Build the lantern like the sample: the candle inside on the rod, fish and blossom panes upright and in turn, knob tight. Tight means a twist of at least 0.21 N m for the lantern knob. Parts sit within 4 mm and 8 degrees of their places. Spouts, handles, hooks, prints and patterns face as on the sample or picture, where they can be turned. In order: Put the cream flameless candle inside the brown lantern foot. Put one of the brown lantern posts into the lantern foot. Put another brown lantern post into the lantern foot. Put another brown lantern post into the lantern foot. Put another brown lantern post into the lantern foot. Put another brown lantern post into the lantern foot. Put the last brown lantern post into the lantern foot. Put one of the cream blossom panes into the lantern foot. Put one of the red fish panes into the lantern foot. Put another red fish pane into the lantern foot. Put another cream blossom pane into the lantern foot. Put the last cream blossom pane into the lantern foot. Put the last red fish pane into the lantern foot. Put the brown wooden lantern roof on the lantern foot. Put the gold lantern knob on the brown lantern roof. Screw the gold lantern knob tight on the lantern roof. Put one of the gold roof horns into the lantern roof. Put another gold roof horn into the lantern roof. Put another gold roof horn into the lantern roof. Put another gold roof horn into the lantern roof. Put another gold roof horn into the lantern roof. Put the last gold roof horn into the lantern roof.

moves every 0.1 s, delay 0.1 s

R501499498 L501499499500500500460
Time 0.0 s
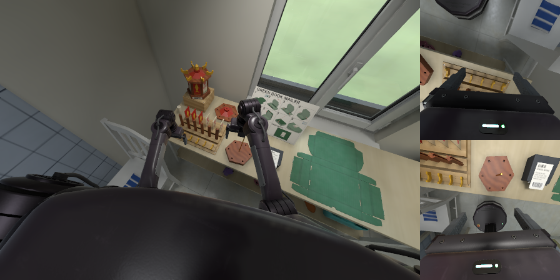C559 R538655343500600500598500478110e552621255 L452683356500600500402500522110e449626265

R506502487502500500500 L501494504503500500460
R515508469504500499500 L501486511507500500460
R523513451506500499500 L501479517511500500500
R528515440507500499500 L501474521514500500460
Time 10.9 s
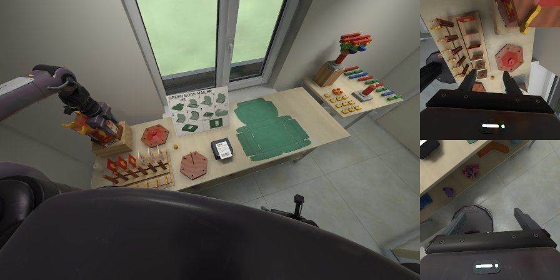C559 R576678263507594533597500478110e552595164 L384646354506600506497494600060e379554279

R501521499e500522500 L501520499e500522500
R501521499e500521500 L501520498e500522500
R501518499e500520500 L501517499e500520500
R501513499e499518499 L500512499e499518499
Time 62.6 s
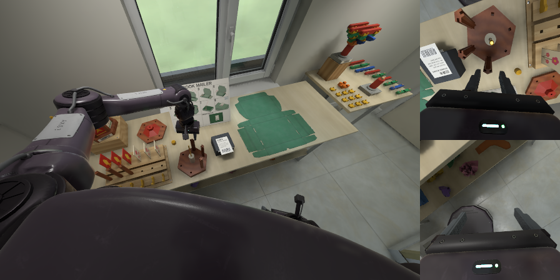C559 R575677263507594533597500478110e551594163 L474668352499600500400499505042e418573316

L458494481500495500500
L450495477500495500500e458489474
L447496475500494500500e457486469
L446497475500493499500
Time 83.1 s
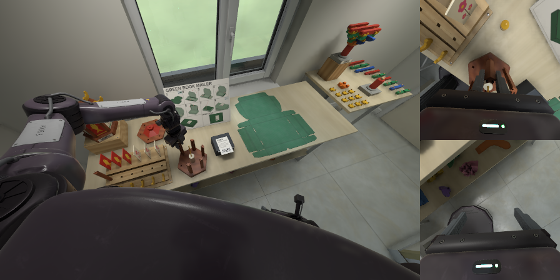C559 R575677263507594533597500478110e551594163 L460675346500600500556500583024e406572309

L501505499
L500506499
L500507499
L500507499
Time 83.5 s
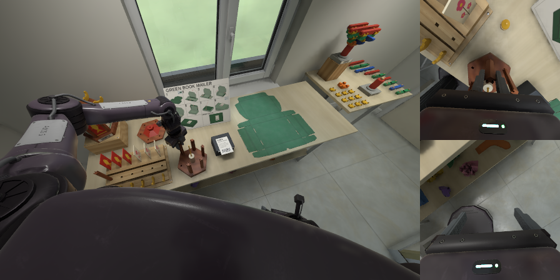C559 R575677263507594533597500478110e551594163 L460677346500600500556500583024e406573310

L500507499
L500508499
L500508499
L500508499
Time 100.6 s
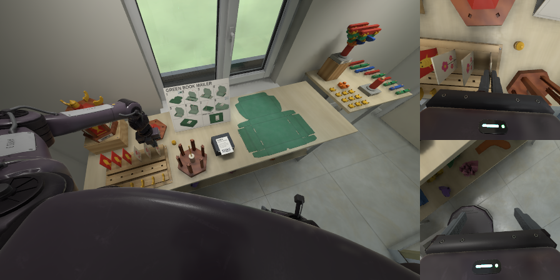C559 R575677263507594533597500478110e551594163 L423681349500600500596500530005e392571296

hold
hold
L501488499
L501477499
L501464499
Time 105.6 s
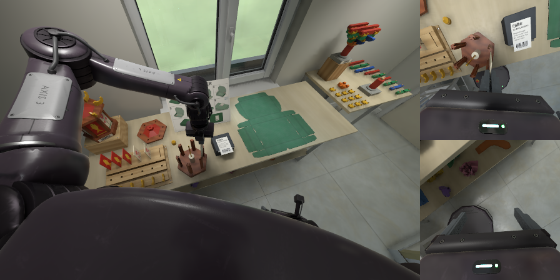C559 R575678263507594533597500478110e551594163 L492648334499600500600501494002e428544322

L499500499
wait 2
L500509499
L500520499
L500530499
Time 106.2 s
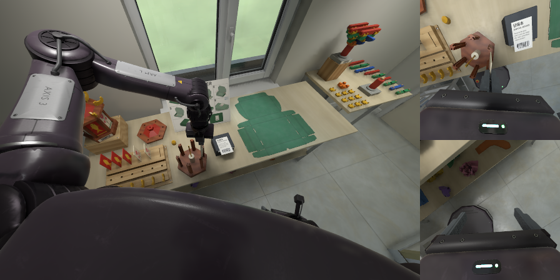C559 R575678263507594533597500478110e551594163 L492651334499600500600501494002e428545322

L500536499
L499538499
L499537499
L500530499
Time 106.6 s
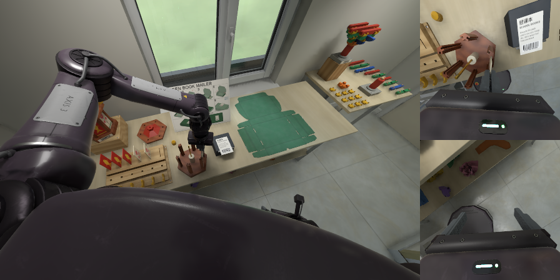C559 R575678263507594533597500478110e551594163 L491667334499600500600501494002e431554323

L500521499
L500515499e508507501
L499511499
L499505499
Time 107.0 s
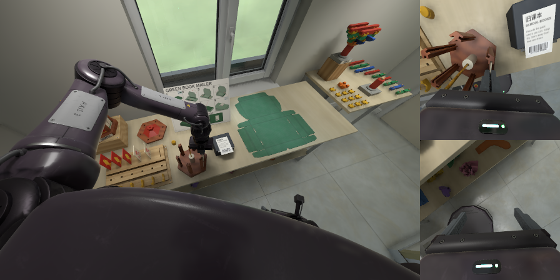C559 R575677263507594533597500478110e551594163 L491676334499600500600501494002e435560324

hold
hold
L500499499
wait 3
L500499499500500500524
hold
hold
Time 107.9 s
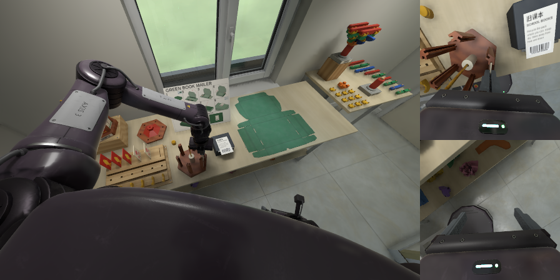C559 R575677263507594533597500478110e551594163 L491676334499600500600501494002e435560324

hold
L499500500
hold
hold
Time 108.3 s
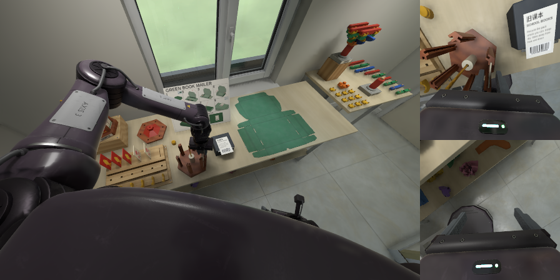C559 R575677263507594533597500478110e551594163 L491677334499600500600501494026e435560324

L500499499
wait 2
L500489499
L499476498
L496462498
L492453499500499500500
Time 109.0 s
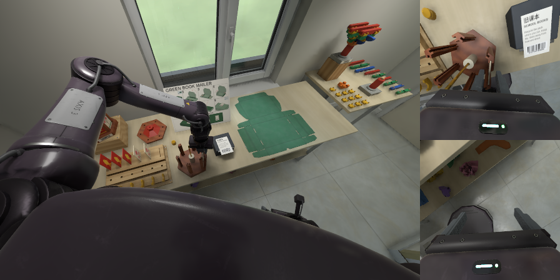C559 R575677263507594533597500478110e551594163 L491672334499600500600501494026e433557324

L484453500500498500500
L474459500500497500500e471475489
L463469500500497500500e463480484
L453479499499496500500e458487479
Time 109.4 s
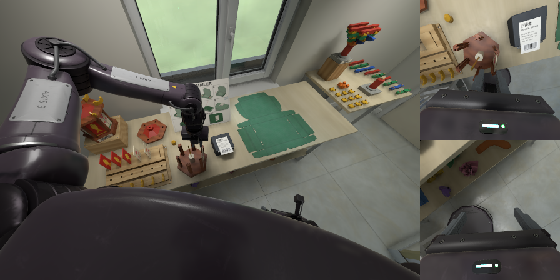C559 R575677263507594533597500478110e551594163 L484652334500600501600500496026e422546320

L445490500499495500500
L441499501500494500500
L440506500500494500500e454514465
L440511499500495501500
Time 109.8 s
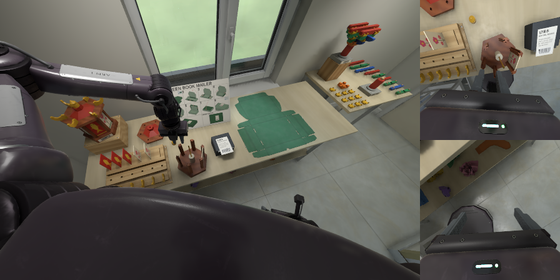C559 R575677263507594533597500478110e551594163 L462647335500600500600500504026e402543309

L441515500500495501500e467517465
L442517500500494500500e472516465
L442518500500494500500
L443517500500495500500
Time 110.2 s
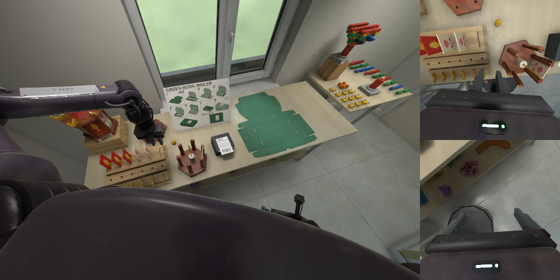C559 R575677263507594533597500478110e551594163 L436653335500600500599500512026e386550292

L443518500500495501500
L442519500500494501500
L443519500501494500500
L444519500501494500500
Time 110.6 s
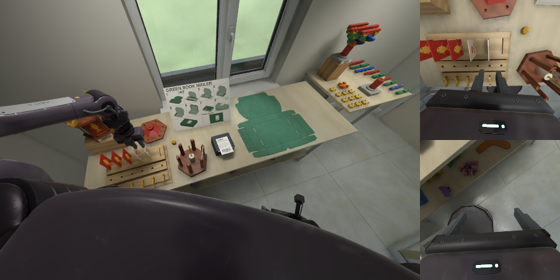C559 R576677264507594533597500478110e551595163 L413660336500600499598500519026e380554281

L448519500500495501500
L455518500500496501500
L468515500501497500500
L481513500501498500500
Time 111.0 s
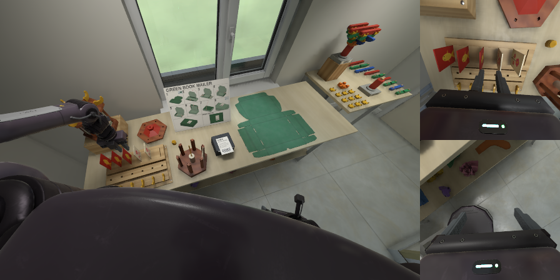C559 R576677264507594533597500478110e552595164 L387670336500600499596500528026e379555278

L493514499
L499516499
L501516500
L501514499
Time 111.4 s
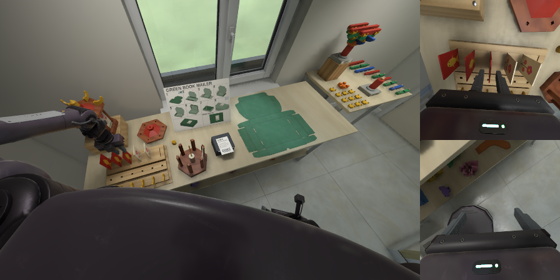C559 R576677264507594533597500478110e552595164 L382677336500600500596500530026e380557281

L501508498
hold
hold
hold
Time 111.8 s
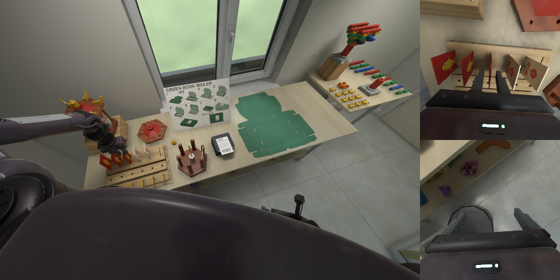C559 R576677263507594533597500478110e552595163 L382682336500600500596500530026e382558284

hold
hold
L501499500
hold
hold
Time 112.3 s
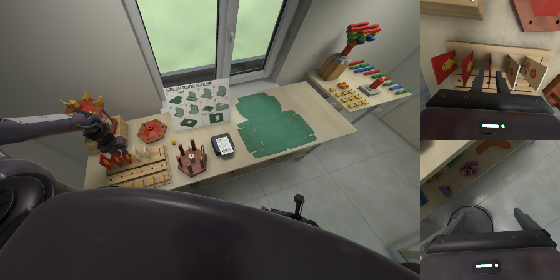C559 R576677263507594533597500478110e552595163 L382682336500600500596500530026e382558284

hold
L501499499500500500474
hold
hold
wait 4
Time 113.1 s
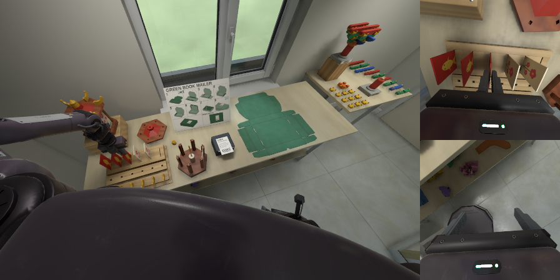C559 R576677263507594533597500478110e552595163 L382682336500600500596500530003e382558284

hold
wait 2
L501489499
L501478499
L501467499
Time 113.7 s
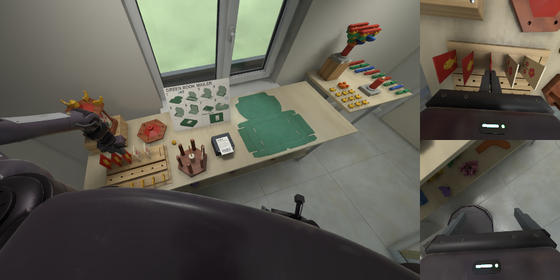C559 R576677263507594533597500478110e552595163 L382679336500600500596500530002e381558283

L504458499500499500500
L510450499500498500500
L518446501500497500500
L528449502499495500500
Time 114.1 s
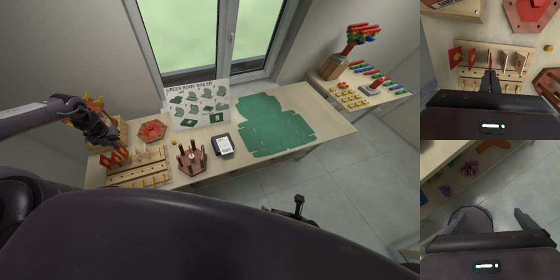C559 R576677263507594533597500478110e552595163 L384663337500600501595500531002e377555273

L538455504499493500500
L547464505499491500500
L553472506500490500500
L557480506500489500500
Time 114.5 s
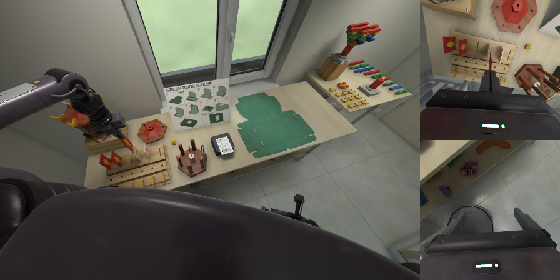C559 R576677264507594533597500478110e552595164 L402642339500600500591500542002e377554272

L559486506500489500500
L559492506500489500500
L560495506500488499500
L561498506500488499500e525491539
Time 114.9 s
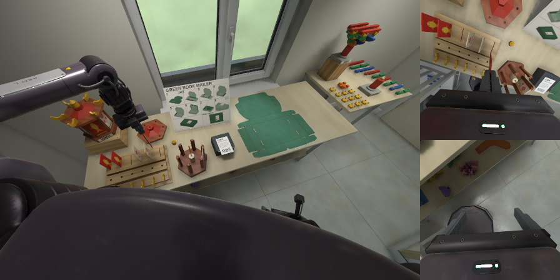C559 R576677264507594533597500478110e551595163 L427637342499600500582500557002e382551285

L561499506500488500500e532482542
L560499507500488500500e537481541
L560500506501489500500e541484538
L560501506501489500500e544488535
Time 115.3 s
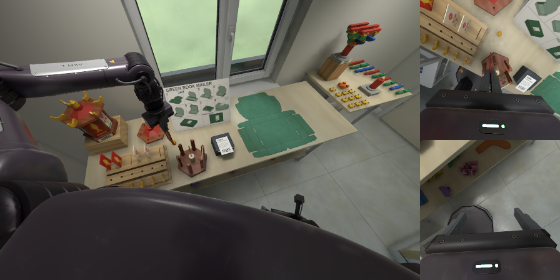C559 R575677263507594533597500478110e551595163 L454637345499600500571500571002e395546303

L558501506500488500500e545495531
L552503505500489500500e542500525
L544504504501492500500
L529505503501495499500
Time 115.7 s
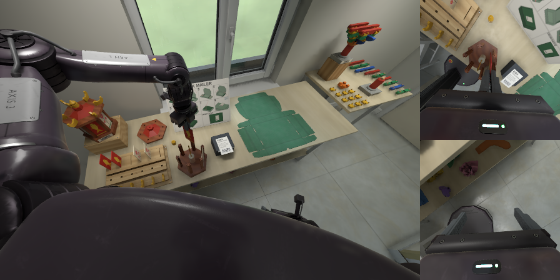C559 R575677263507594533597500478110e551594163 L478638348499600501558500581002e415543317

L515508501500497499500
L505511500
L500512499
L499508499
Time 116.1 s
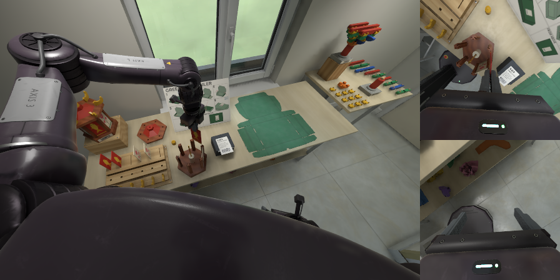C559 R575677263507594533597500478110e551594163 L484642349499600501555500583002e422545320

hold
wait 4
L499500499
hold
hold
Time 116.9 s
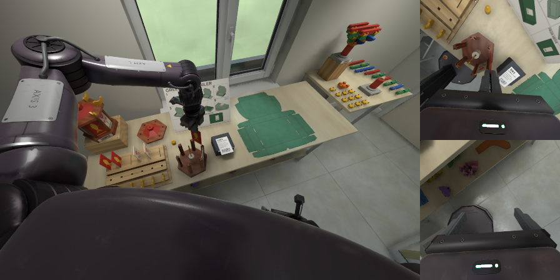C559 R575677263507594533597500478110e551594163 L484644349499600501555500583002e422546320

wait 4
L500499499500499501500
L501500499500498501500
L501501499
L500501499
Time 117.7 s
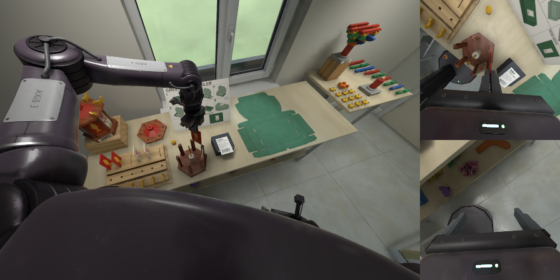C559 R575677263507594533597500478110e551594163 L484644349498600501554500584002e423546321

L500502499
L500503499
L500503499
L500503499
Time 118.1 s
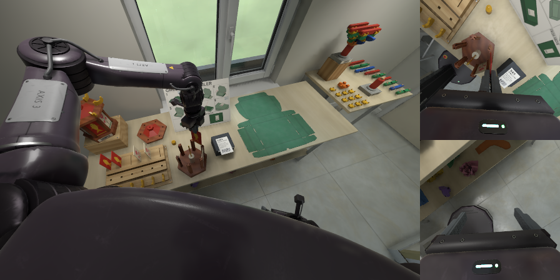C559 R575677263507594533597500478110e551594163 L484645349498600500554500584002e424547321

L500504499
L500504499
L500503499
hold
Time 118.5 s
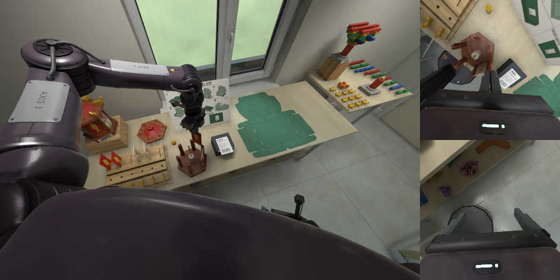C559 R575677263507594533597500478110e551594163 L484647349498600500554500584002e424548321

hold
hold
L500509499
L500520499
L499530499
